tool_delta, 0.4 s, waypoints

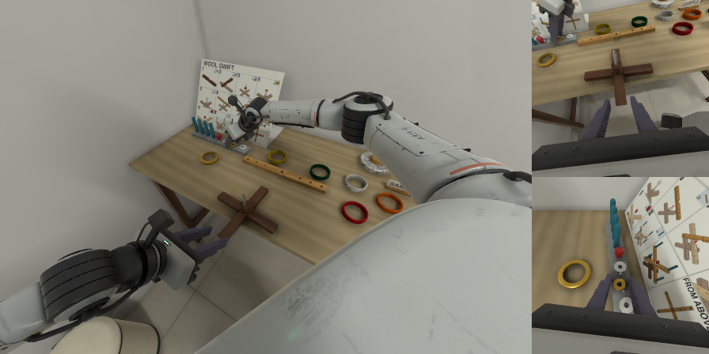R -145 454 633, -46 77 45, 70 0 72, 40. L -132 440 200, 36 74 56, 84 0 -54, 46. Base. Head -32 47. Camera 489, 0 73 68, 100 0 0

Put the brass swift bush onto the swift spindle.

R502500498499499501483 L500500501501500499500 B500500500 E501500
